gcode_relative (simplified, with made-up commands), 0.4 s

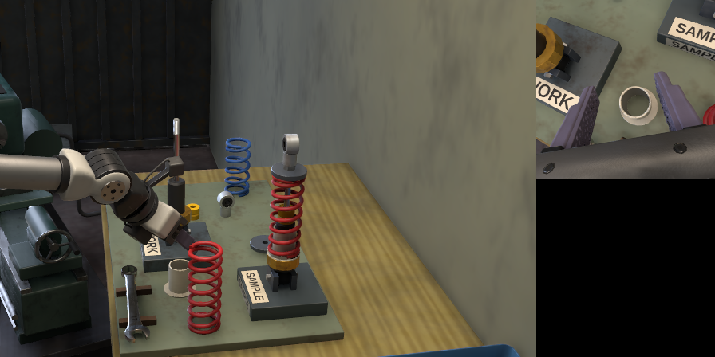R 685 -101 113, 48 46 -74, 69 -73 -1, 56. Base. Camera 709 -1298 798, 9 90 -43, 100 -8 5

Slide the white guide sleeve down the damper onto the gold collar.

G91 G1 X0.7 Y-0.6 Z-3.3 A0.0 B0.1 C-0.5 S55.7
